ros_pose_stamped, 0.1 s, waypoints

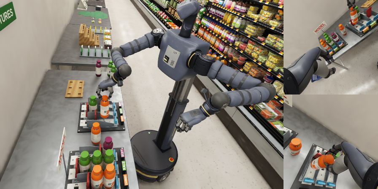R 573 -23 239, 0 0 -100, 85 -53 0, 30, tips 14 23 124, 25 68 125, 5 68 125, -10 43 55, -22 42 51. L 368 434 318, -1 0 -100, -91 41 1, 18, tips 15 -30 124, 24 -64 125, 6 -63 125, -10 -41 66, -21 -39 59. Base. Camera 944 759 921, -52 -62 -59, -82 54 16
right_pose: {position: {x: 0.5729, y: -0.0227, z: 0.2390}, orientation: {x: -0.874, y: -0.486, z: -0.001, w: 0.001}}
right_gripper: {position: 0.0300}
right_thumb: {thumb_x: 0.0139, thumb_y: 0.0230, thumb_z: 0.1241}
right_index: {index_x: 0.0248, index_y: 0.0684, index_z: 0.1254}
right_middle: {middle_x: 0.0053, middle_y: 0.0676, middle_z: 0.1255}
right_ring: {ring_x: -0.0099, ring_y: 0.0434, ring_z: 0.0555}
right_little: {little_x: -0.0219, little_y: 0.0420, little_z: 0.0508}
left_pose: {position: {x: 0.3680, y: 0.4338, z: 0.3180}, orientation: {x: 0.542, y: -0.841, z: -0.004, w: 0.005}}
left_gripper: {position: 0.0181}
left_thumb: {thumb_x: 0.0150, thumb_y: -0.0303, thumb_z: 0.1241}
left_index: {index_x: 0.0238, index_y: -0.0637, index_z: 0.1251}
left_middle: {middle_x: 0.0064, middle_y: -0.0632, middle_z: 0.1250}
left_ring: {ring_x: -0.0097, ring_y: -0.0406, ring_z: 0.0664}
left_little: {little_x: -0.0210, little_y: -0.0394, little_z: 0.0592}
base: {forward: 0.0000, left: 0.0000, turn_left: 0.000}

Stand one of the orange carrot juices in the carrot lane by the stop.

right_pose: {position: {x: 0.5812, y: -0.0282, z: 0.2190}, orientation: {x: -0.873, y: -0.487, z: -0.002, w: 0.002}}
right_gripper: {position: 0.0150}
right_thumb: {thumb_x: 0.0189, thumb_y: 0.0530, thumb_z: 0.1141}
right_index: {index_x: 0.0222, index_y: 0.0520, index_z: 0.1205}
right_middle: {middle_x: 0.0054, middle_y: 0.0533, middle_z: 0.1194}
right_ring: {ring_x: -0.0100, ring_y: 0.0437, ring_z: 0.0554}
right_little: {little_x: -0.0207, little_y: 0.0402, little_z: 0.0523}
left_pose: {position: {x: 0.3667, y: 0.4344, z: 0.3182}, orientation: {x: 0.542, y: -0.841, z: -0.005, w: 0.005}}
left_gripper: {position: 0.0183}
left_thumb: {thumb_x: 0.0150, thumb_y: -0.0297, thumb_z: 0.1242}
left_index: {index_x: 0.0238, index_y: -0.0642, index_z: 0.1248}
left_middle: {middle_x: 0.0064, middle_y: -0.0634, middle_z: 0.1249}
left_ring: {ring_x: -0.0097, ring_y: -0.0406, ring_z: 0.0659}
left_little: {little_x: -0.0209, little_y: -0.0395, little_z: 0.0589}
base: {forward: -0.0007, left: 0.0000, turn_left: -0.001}
